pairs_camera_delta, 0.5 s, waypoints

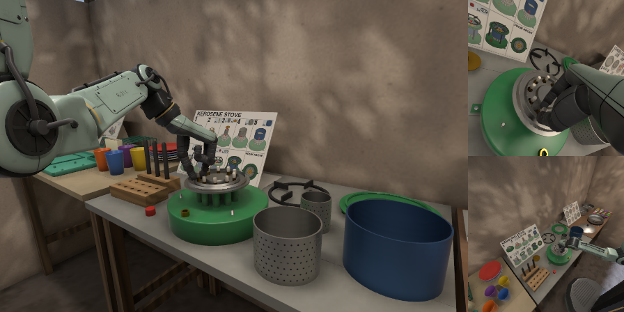R -93 45 704, 3 97 25, 92 -12 36, 1, tips 19 40 149, 22 67 151, 8 54 76, -14 51 68. Base. Camera 357, -3 -97 -25

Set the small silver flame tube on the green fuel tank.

position x=+0 y=-5 z=-1 grip=+19 thumb thumb_x=+0 thumb_y=-13 thumb_z=+0 index index_x=-2 index_y=+16 index_z=+0 middle middle_x=+0 middle_y=-1 middle_z=+9 ring ring_x=+0 ring_y=-3 ring_z=+9
